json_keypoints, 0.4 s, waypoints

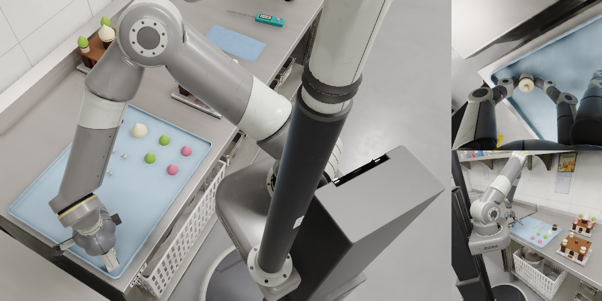R 231 452 28, 0 0 -100, 100 3 0, 26, tips 0 -27 176, 30 124 157, 0 23 178, -30 124 157. Base. Camera -227 360 1031, 49 -28 -83, -49 -87 1
{"arm": {"points": [231.4, 451.4, 148.0, 208.1, 451.1, 28.1, 254.4, 452.4, 28.0], "thumb": [0.0, -26.6, 175.7], "index": [30.3, 124.5, 157.3], "middle": [0.0, 23.1, 178.4], "ring": [-30.3, 124.2, 157.2]}, "base": [0.0, 0.0, 0.000]}

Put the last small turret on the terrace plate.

{"arm": {"points": [231.3, 451.6, 148.1, 216.3, 451.2, 28.1, 246.2, 452.3, 28.1], "thumb": [0.0, -20.2, 173.4], "index": [30.3, 115.0, 165.6], "middle": [0.0, 12.8, 174.3], "ring": [-30.3, 115.6, 164.3]}, "base": [-0.1, 0.0, 0.000]}
